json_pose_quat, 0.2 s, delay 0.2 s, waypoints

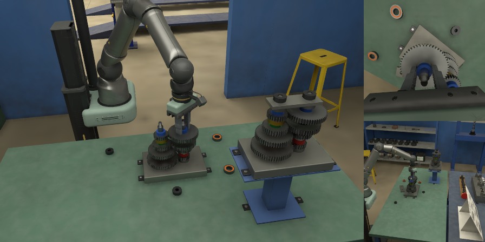R 305 -474 175, 0 0 -100, -76 -65 0, 32. Base. Camera 170 -1362 797, 12 83 -55, 99 -16 -2
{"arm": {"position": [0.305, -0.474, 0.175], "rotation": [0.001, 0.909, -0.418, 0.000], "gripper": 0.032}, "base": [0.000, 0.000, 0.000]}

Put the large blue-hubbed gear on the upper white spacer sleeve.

{"arm": {"position": [0.305, -0.474, 0.174], "gripper": 0.064}}
